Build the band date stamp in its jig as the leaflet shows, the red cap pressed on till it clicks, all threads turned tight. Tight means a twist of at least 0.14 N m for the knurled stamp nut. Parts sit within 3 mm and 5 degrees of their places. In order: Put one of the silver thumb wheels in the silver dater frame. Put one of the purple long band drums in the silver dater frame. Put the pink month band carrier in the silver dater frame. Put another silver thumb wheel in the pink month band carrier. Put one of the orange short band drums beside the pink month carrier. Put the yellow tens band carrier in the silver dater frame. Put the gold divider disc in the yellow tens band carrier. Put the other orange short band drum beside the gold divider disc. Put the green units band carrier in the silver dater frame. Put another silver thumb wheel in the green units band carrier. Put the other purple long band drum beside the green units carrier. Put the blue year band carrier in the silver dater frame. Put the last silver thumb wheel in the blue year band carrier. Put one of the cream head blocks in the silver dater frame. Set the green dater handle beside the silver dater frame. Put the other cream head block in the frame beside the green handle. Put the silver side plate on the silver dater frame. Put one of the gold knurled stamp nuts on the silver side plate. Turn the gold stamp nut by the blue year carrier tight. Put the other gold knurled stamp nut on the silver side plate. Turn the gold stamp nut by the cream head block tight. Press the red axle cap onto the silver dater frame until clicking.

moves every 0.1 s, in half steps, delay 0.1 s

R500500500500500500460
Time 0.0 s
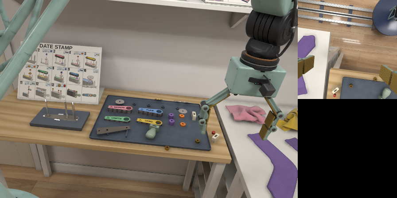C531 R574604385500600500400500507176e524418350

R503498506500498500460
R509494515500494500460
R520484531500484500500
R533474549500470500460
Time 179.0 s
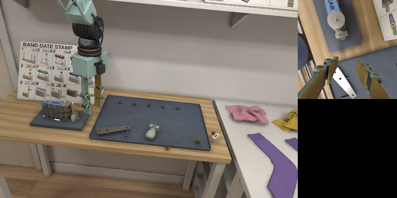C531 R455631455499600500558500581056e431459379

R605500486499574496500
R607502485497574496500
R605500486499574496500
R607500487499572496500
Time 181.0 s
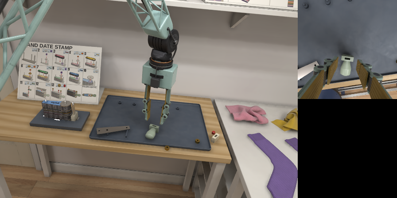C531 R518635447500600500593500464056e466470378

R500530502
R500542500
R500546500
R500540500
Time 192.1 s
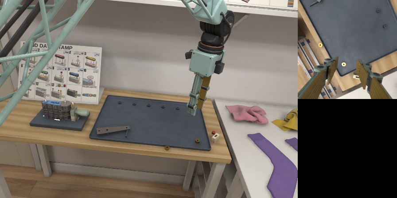C531 R564616442498600500565501576056e489480371

R594540490499508496500
R582552492499506494500
R560560494501506494500
R536556496
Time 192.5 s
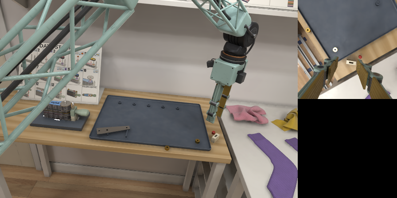C531 R583625439498600499569502572056e502493373

R518546499501500496500
R506534501
R502522500
R500510500
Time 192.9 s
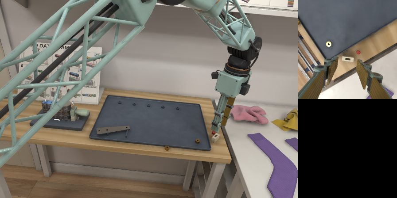C531 R587634439499600500569501572056e505496374

R500506500
hold
hold
hold
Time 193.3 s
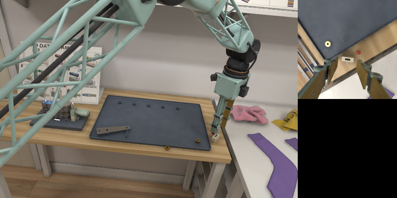C531 R587635439500600500569500572056e505496374

R500506500
R500516502
R500530502
R500540502
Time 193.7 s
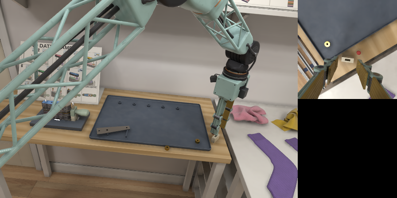C531 R587637439500600500569500572056e505497374

R500542500
R500536500
R500524500
R500516500
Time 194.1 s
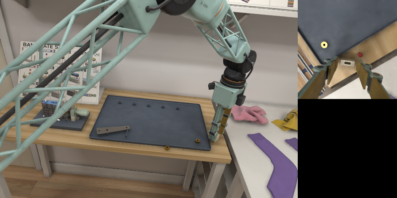C531 R587646439500600500569500572056e507501376

hold
R500502500
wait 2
R500500500500500500475
hold
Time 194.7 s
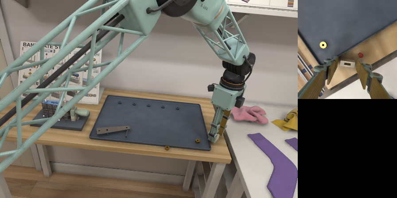C531 R587647439500600500569500572056e508502376

hold
hold
hold
hold
